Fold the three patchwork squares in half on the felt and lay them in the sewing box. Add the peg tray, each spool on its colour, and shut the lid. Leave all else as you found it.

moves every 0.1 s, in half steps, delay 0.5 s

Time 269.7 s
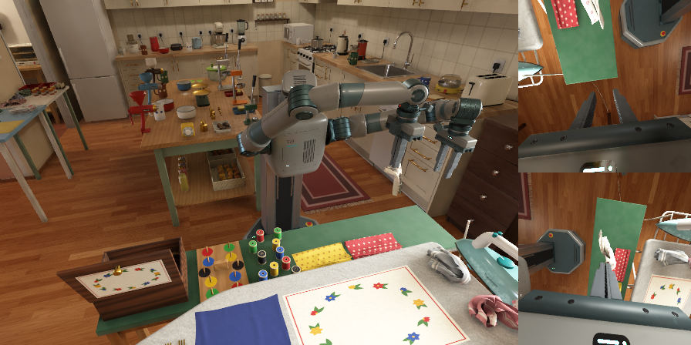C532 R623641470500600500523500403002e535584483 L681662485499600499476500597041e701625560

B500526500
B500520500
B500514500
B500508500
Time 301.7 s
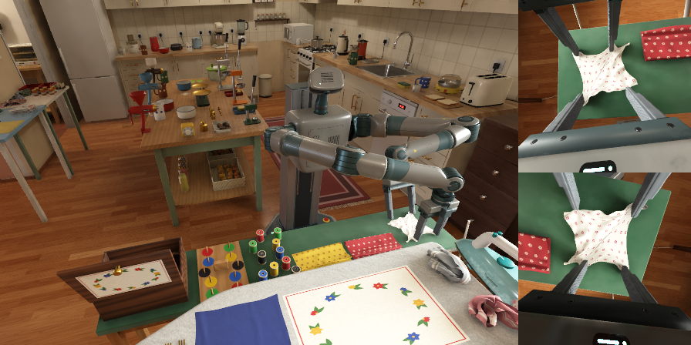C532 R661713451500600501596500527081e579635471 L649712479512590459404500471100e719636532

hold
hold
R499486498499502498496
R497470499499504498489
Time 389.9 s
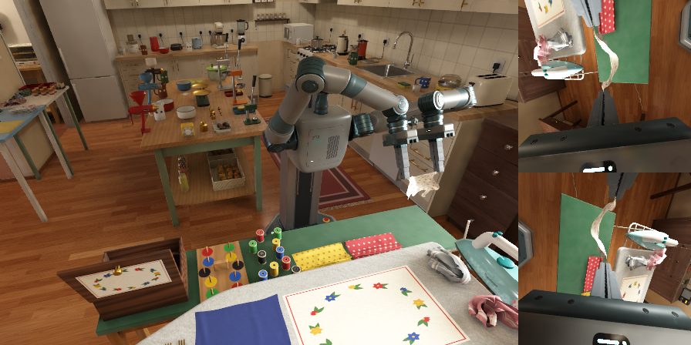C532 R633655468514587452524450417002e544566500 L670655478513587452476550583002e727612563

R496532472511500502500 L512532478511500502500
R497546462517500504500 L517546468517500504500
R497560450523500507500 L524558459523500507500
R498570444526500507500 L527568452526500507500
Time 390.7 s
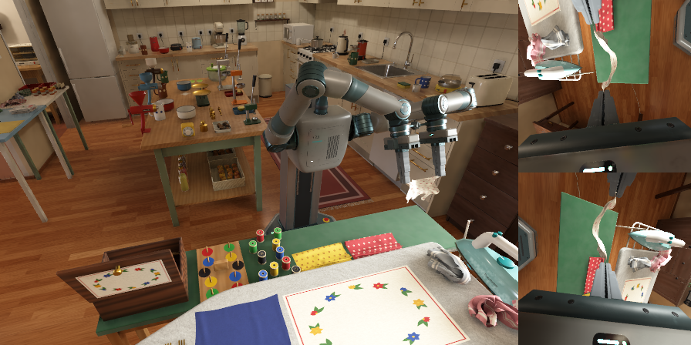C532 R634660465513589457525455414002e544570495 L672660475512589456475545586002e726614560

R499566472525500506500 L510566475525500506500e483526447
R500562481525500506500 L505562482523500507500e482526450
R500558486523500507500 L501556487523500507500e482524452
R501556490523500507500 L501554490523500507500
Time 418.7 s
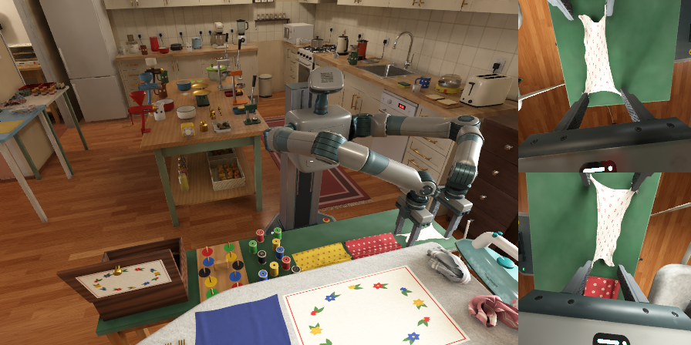C532 R636713447500600501524501403062e557617464 L677713459499600500471500596077e720635533

R506490494500482500504 L488488508497484507500
R509492492500476500500 L483488511494478509500
R511492491500470500505 L478490514493472511505
R512492490500464500500e519518500 L474490514491466513500
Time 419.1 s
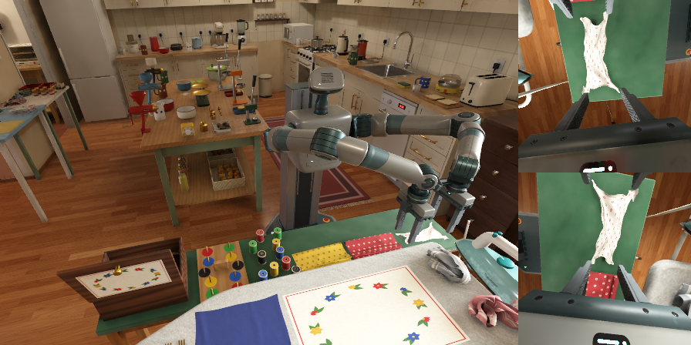C532 R636706447500600500525500403063e556614465 L677706460499600500471500596079e720631534

R513494487499460498505 L474492514492464514504
R515494486499458498500 L471492514491460515500
R516496488499456498506 L469492515491458515504
R516496488498454501500 L470494512491456515500
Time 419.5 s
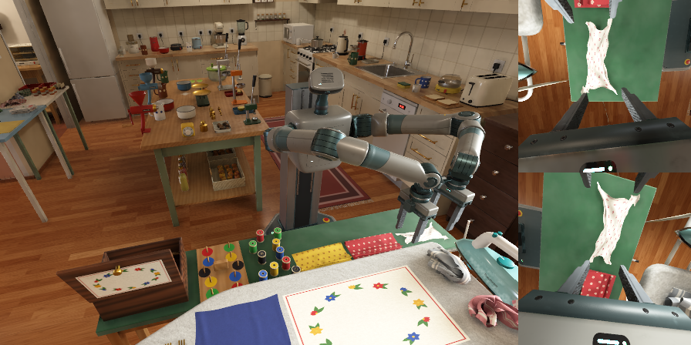C532 R637704445500600500535500406075e556614465 L675704461495600497461501592086e721631536

R517496489498452501505 L469494510490456514504e514502526
R518496491497454499500 L472494508490456514500e512498526
R516496492499454498504 L472494508490458514503
R516498495499456498500 L474494504489460512500
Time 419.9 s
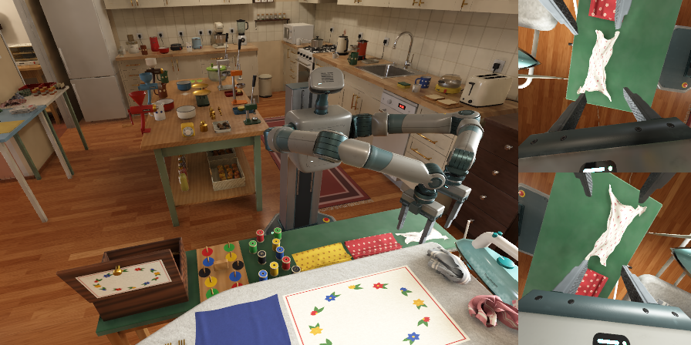C532 R640704443500600500555500416086e558616465 L671703463489599490443502582093e724632540

R515498498500458500503 L477496501489462509503
R515498502500460500500 L480498494488462508500
R517500504500462500504 L480500491489462505503
R518502505500460500500 L481500488487460506500
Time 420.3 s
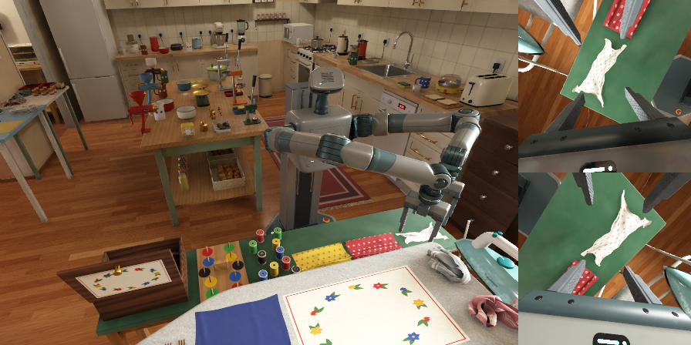C532 R643703441500600500575500434095e561620465 L667702465485597481424501565100e726632545

R520504506500458500504 L481502486486458504503
R523504509497456499500 L482502483483456504500
R524506508497456499503 L482504483483454504504
R524506508497456499500 L481504481482454502500e485498469
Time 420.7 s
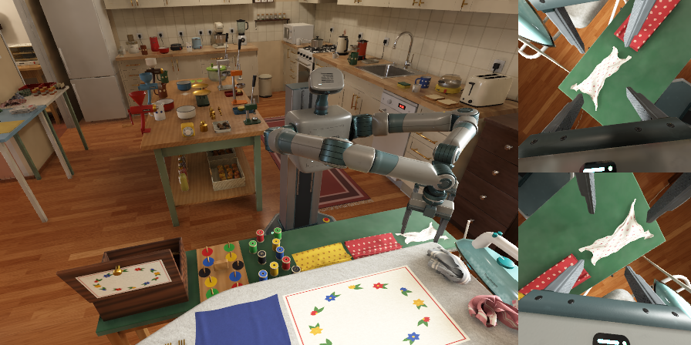C532 R646703441500600500589500454102e564623465 L663702464485595472412500547106e728632548

R524508508500456500503 L483506480484454501503e480496461
R525508510500456500500 L483506480484456501500
R524508508500458500500 L484506482484458501500
R524508508500462500500 L485506484484460501500
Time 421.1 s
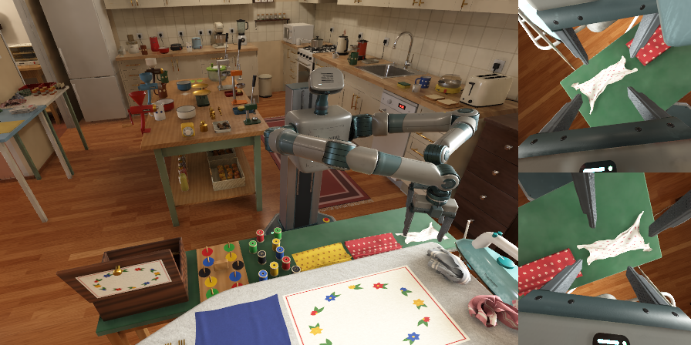C532 R650704442500600500597500476109e567626466 L661703462491592461403501524114e727632547

R521508508500466500504 L486504485484464501504
R519506507500470500500 L489504486487468501500
R514504508499474498500 L491504489490474499500
R510502505499482498500 L493502493493480500500
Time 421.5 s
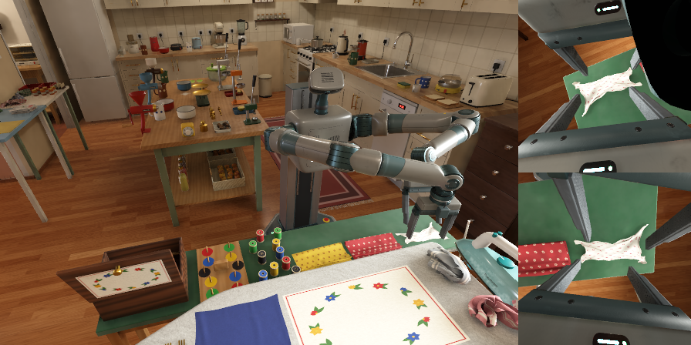C532 R654705443500600500600500501112e572628468 L658704458502588452400501499116e724631542

R507502503499488498500 L495502496494486499500
L496500498
hold
hold
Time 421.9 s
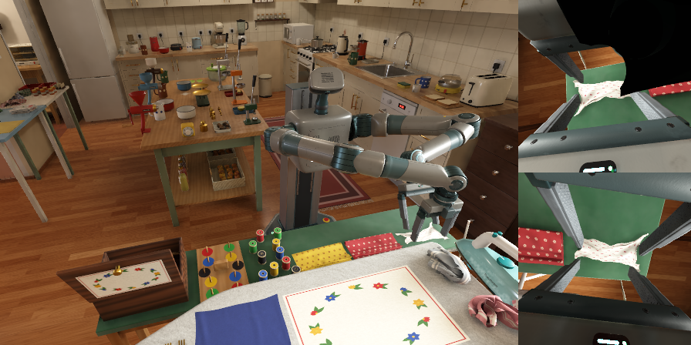C532 R658707444500600500598500520116e576632470 L656705456512584446402500479120e721633535

hold
R497502502500506500500 L498502504
R495508503500514500500 L497508507500502500500
R496514505500522500500 L498514508
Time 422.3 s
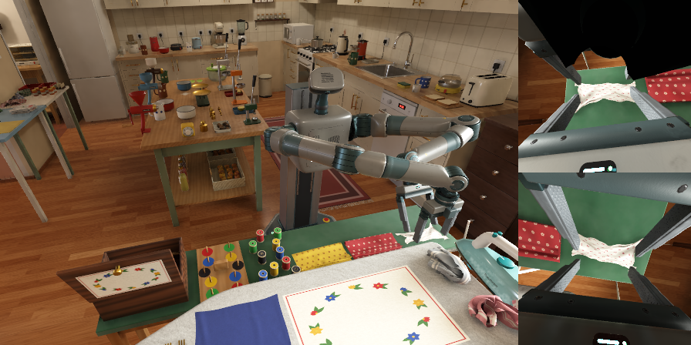C532 R659707444501600500596499527116e577633471 L656706455516582445404499471120e718634531

R496518505500522500500 L499518510500504500500
R498520504500518500500 L498520508e504512502
R497520502 L499522506e503512501
R498518501e509510504 L497520502e498512497
R498518501 L498520501e500516496
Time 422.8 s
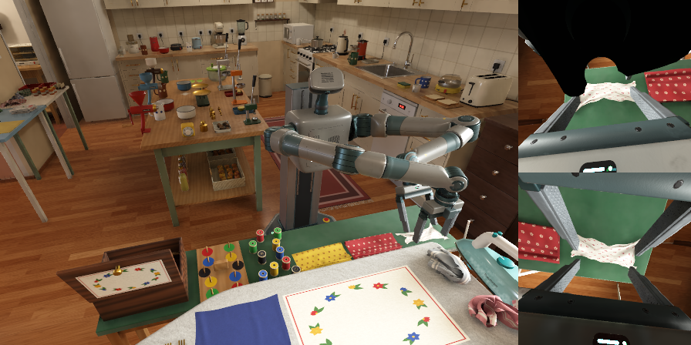C532 R659708444501600500597499523116e578633471 L656707455516582445404499471120e718634531

R498514501 L498516501e501510497
R498514501 L498516501500500500497e501512497
R499514498500498500500 L499516498501500502496
R500514496 L500516496
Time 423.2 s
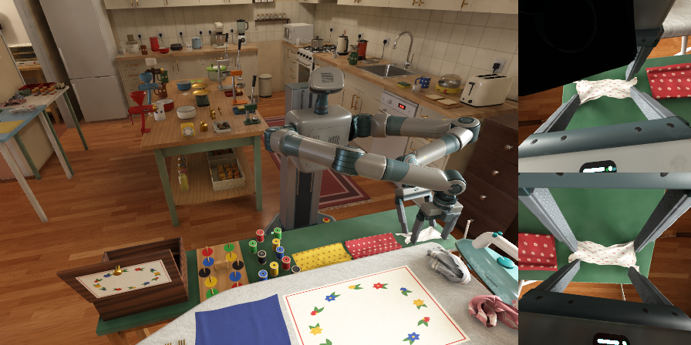C532 R659712445500600500599500514116e578634470 L656710456515582445404499473120e719636531

R502514492501496497500 L500516493
R503512486499494498500 L501516487
R503512479499492498500 L503516482
R506512475499492498500 L505516478501500502503
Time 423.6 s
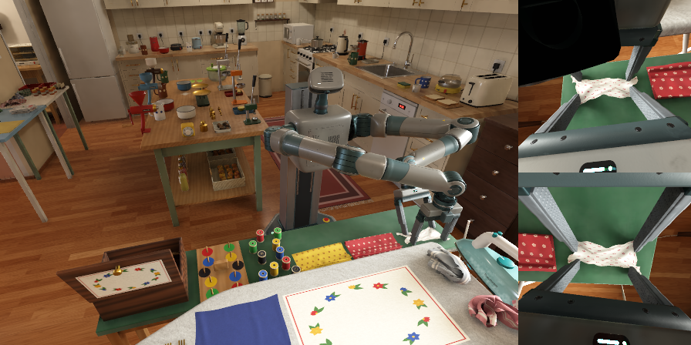C532 R659713445500600500599500514116e579635471 L656711456516581444404500473118e719637530

R504512473499492498500 L506516475
R506512475499492498500 L507516477
R505512478 L506514480501500502497
R503512482 L505514482
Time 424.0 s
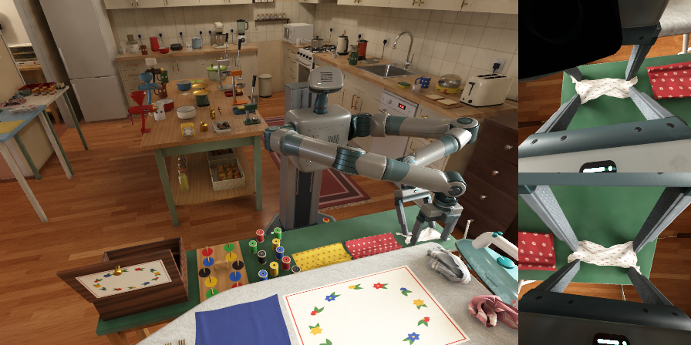C532 R660713444500600500599500515116e580636472 L656711455516581444404500473117e719637530

R502512485
hold
hold
hold
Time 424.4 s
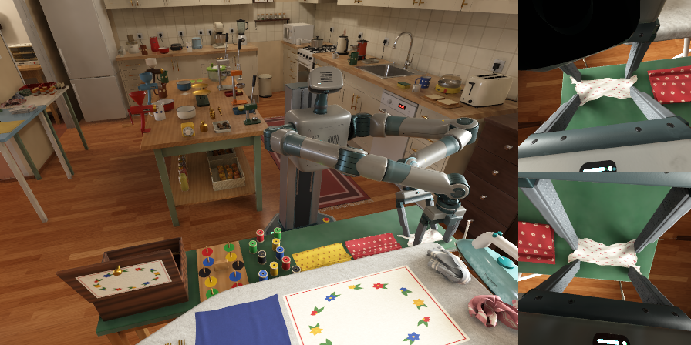C532 R660713441500600501598500519116e582638473 L657711453516582444404500473120e718637530

hold
L501514494499500503503
hold
hold
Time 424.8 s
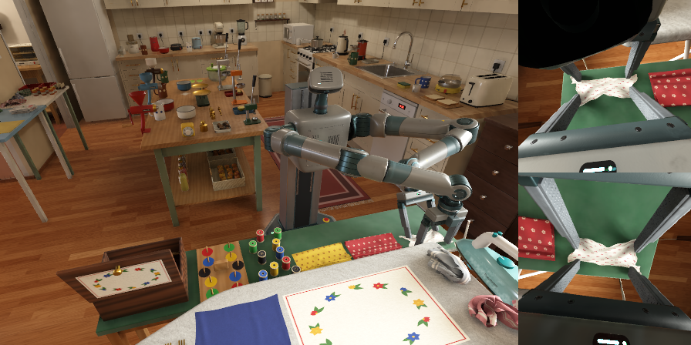C532 R661713440500600501598500520116e584639474 L657711451516582445404500472117e718637529

R500512496499498498500
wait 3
L501514497
L500516500
hold
L499516503502502503500
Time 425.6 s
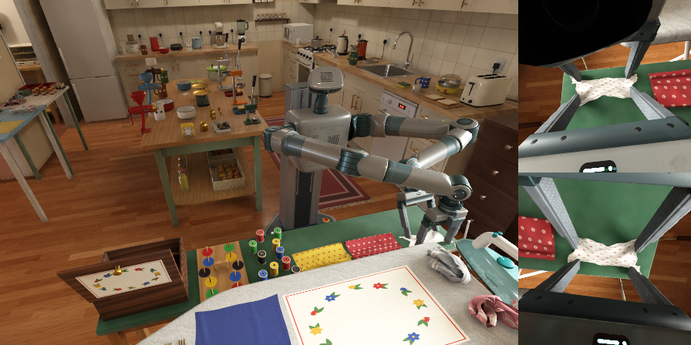C532 R661713439500600501598500520116e584639474 L657711451516582444404500472119e718637529

L499516506
L498516508505500504500
L496516512
L495516515507500503500
L495516518
L494516520508500505497
L494516520
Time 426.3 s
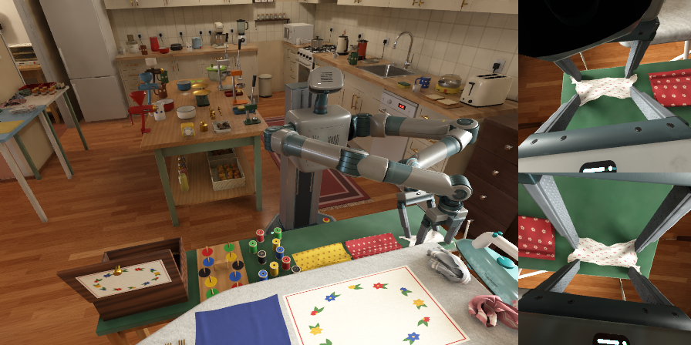C532 R661713439500600501598500520116e584639474 L657711451516581444404500472119e718638529

L494516520508500505500
L492516521
L493516523509498504500
L493516523
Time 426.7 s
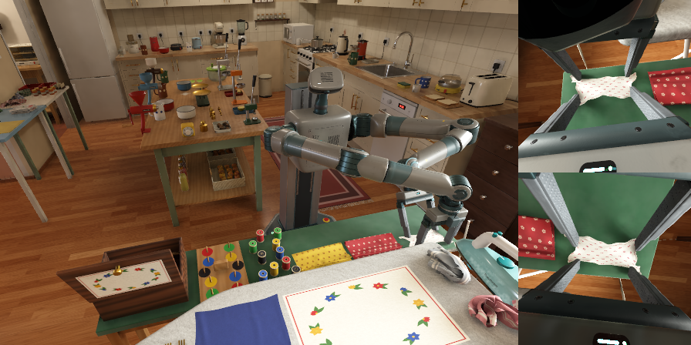C532 R661713439500600501598500520116e584639474 L657711452516582445404500473119e718638530

L492516521509498504503
L492516521
L492516521508500505500
L494516520508500505500e503496505
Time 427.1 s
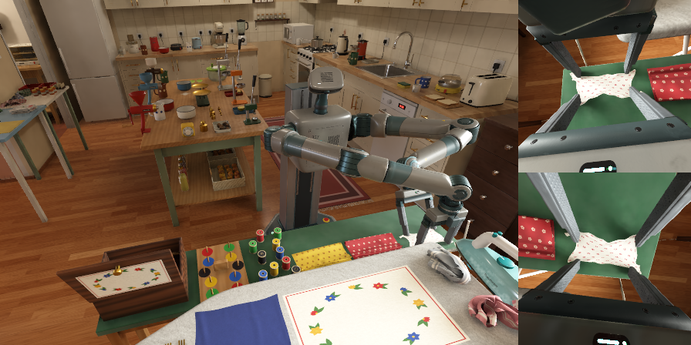C532 R661713439500600501598500520116e584639474 L656711455515582445404500473117e719637530

L494516520509500504500e501500502
L494516520e501498502
L494516520e504506502
L495516518508500505500
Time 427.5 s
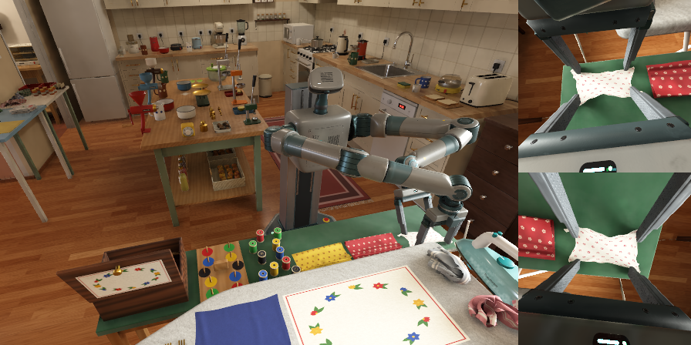C532 R661713439500600501598500520116e584639474 L656711457515583447404500472119e719637530

L495516518
hold
L495516515507498503500
hold
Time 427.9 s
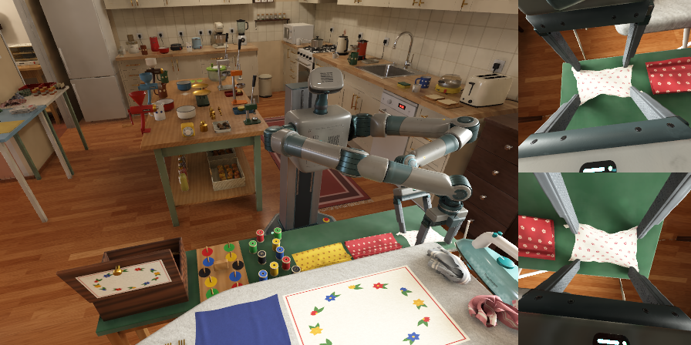C532 R661713439500600501598500520116e584639474 L655711459515584448404500473119e719636531

hold
hold
hold
L496516512
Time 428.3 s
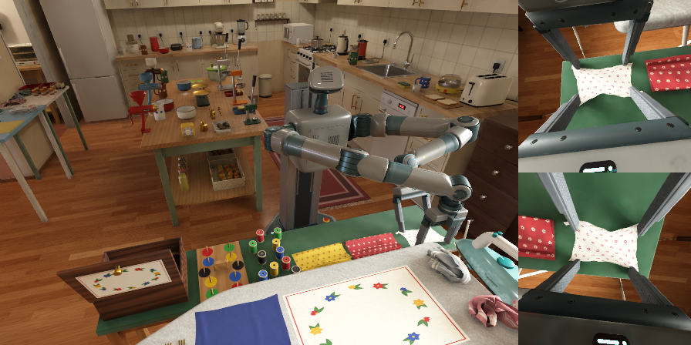C532 R661713439500600501598500520116e584639474 L655711460514585449404500473119e719636531

hold
R500512496496500498503 L496516512508500505500
R500512496496500498503 L495516515
L495516515
R498512497499498498500 L494516516
L495516515508498505503
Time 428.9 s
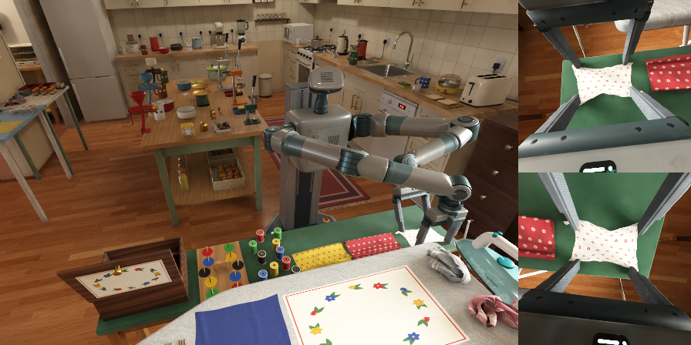C532 R661713439500600501598500521116e584639474 L655711460515585449404500473119e719636531

L494516516
L495516518509498504500
L495516518
L493516519
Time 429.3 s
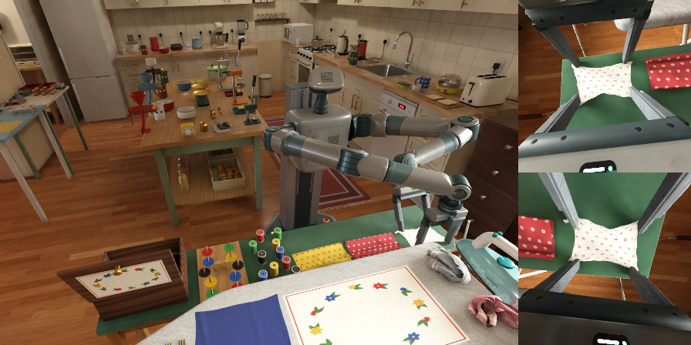C532 R661713439500600500598500520118e583639474 L654711461514585450404500473119e719636531

L493516519508500505500
R498512497499498498503 L494516520509500504500
L494516520
L494516520509500504503
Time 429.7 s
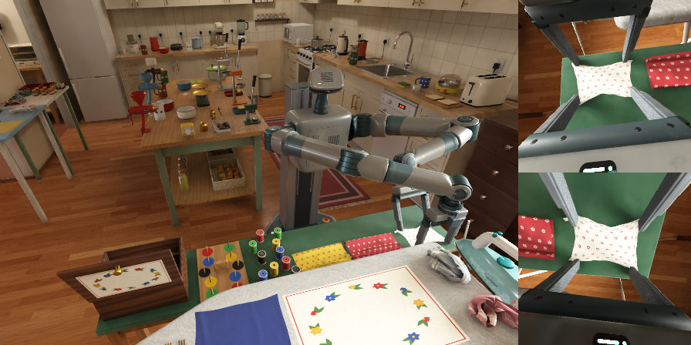C532 R661713439500600501598500520118e584639474 L654711462514586451404500473122e719635531

L493516519509500504500
L493516519
L495516518509500504500
L496516519
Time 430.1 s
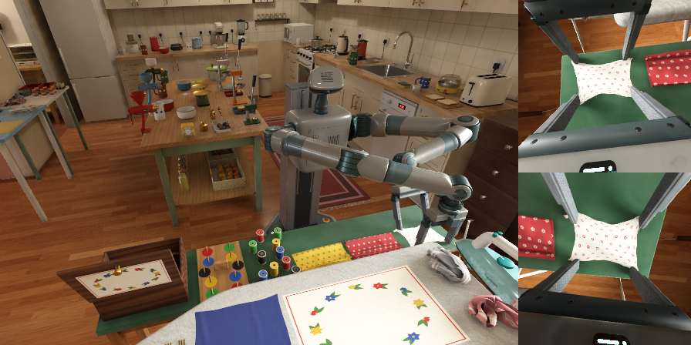C532 R661713439500600501598500520120e584639474 L654711463514587452404500472122e719635531

R498512497 L495516518509498506500
L495516518509498506500
L496516519509498506500
L494516520509498506500
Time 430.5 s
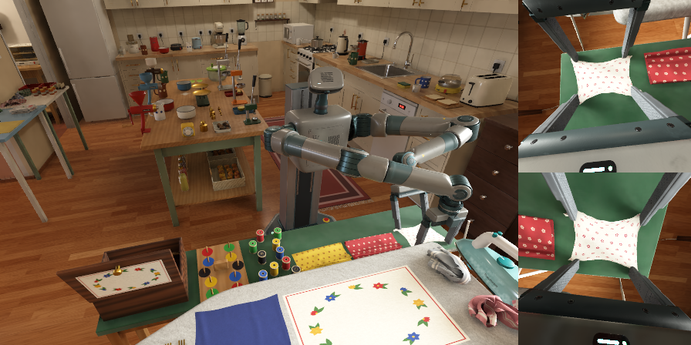C532 R661713439500600501598500521120e584639474 L653711465513587453404500473124e719635531

L494516520510498505500
L494516520
L494516520510498505500
L492516521510498505503
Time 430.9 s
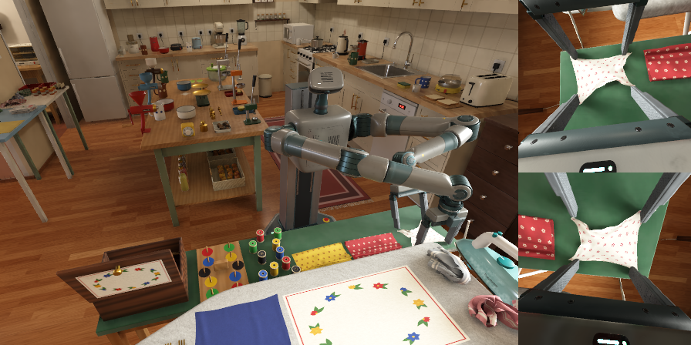C532 R661713439500600501598500521120e584639474 L653712466513588455404501473124e719635531

L492516521511498507500
R498512497497496499500 L492516521
L494516520
L496516519509498506500
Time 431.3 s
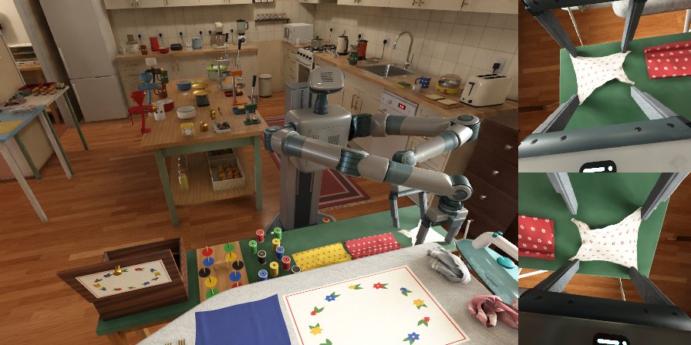C532 R661713439500600501598500521120e584639474 L653712467513589457404501473124e719634531

L495516518
R498512497499498498500 L495516518509498506500
hold
hold
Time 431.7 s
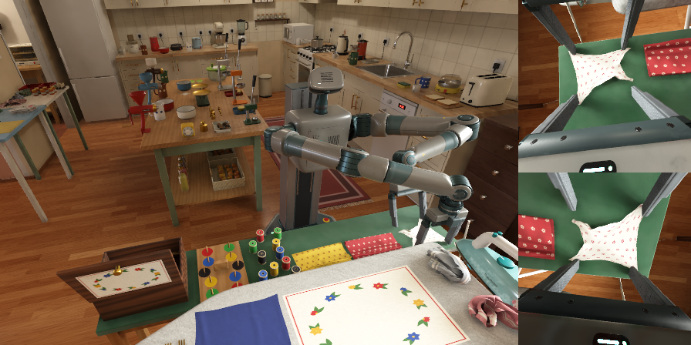C532 R661713439500600501598500521120e584639474 L652712469512591459404501473127e719634531

hold
hold
L498502511
L498490508e503490508
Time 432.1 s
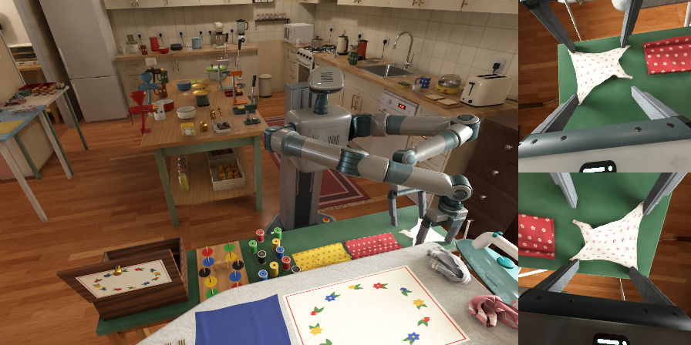C532 R661713439500600501598500521120e584639474 L652712470511591461404501474127e719634532

L498478504
L500468493502496503500
L501472487501492502500
L505484485500488500495
L510494482496478498500
L515496479493470497495
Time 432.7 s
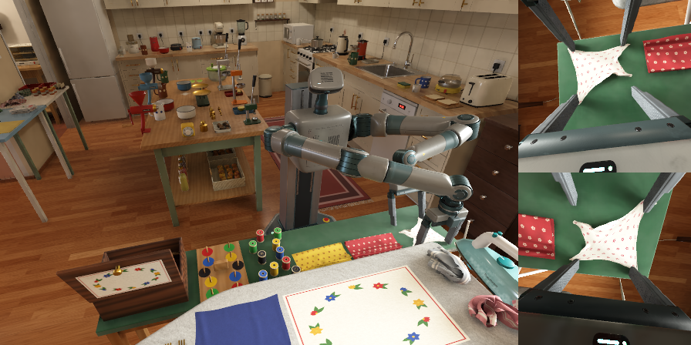C532 R661713439500600501598500521121e584639474 L652712471511592462404501474127e719633532

L517498478492462495500
L519498478492458495496
L519498481491458494500e475494468
L518500484492460495500e475494471
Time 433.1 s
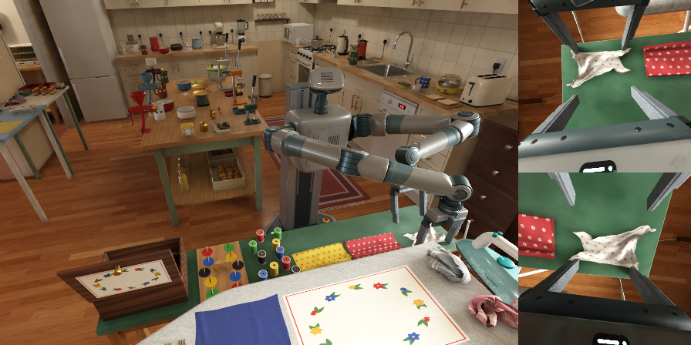C532 R661713439500600501598500522121e584639474 L652708470511592463405499470122e719631532

L515498486492468495500
L511498488493476497500
L506498494496486498500
hold
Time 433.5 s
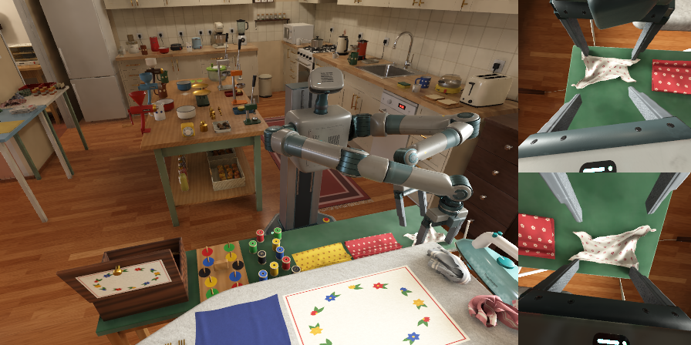C532 R661713439500600501598500522121e584639474 L655707466520591463412500453113e716630528

L500500500
hold
hold
hold
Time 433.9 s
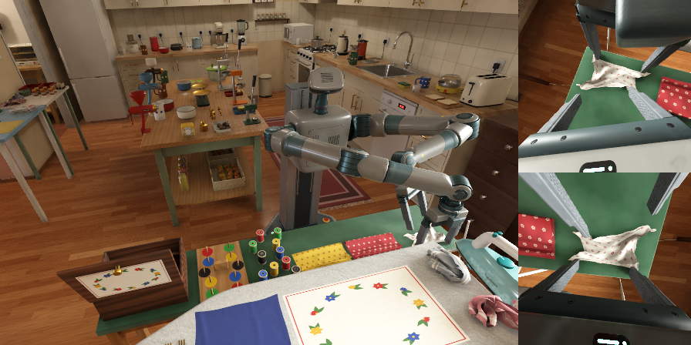C532 R661713439500600501598500522121e584639474 L658707464529589464423499436113e712629524

hold
L499502498
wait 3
L500498493499504498500
L503498482496508498500
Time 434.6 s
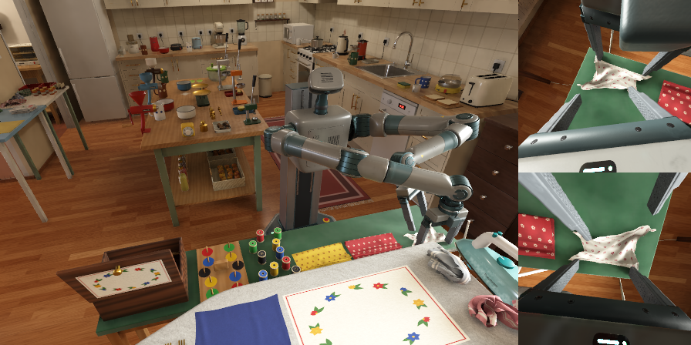C532 R661713439500600501598500522121e584639474 L658707463530588464425499434113e712629524

L505498471495514496500
L508500464492518495500
L506500465491518494500
L505500471494516494500
L502502480495510496500
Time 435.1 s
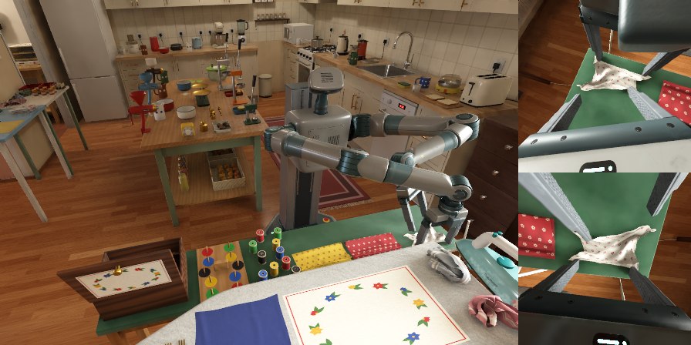C532 R661713439500600501598500522121e584639474 L658707462530588464424499435113e712630524

L500508488
L500516496
L499520498
L497524499
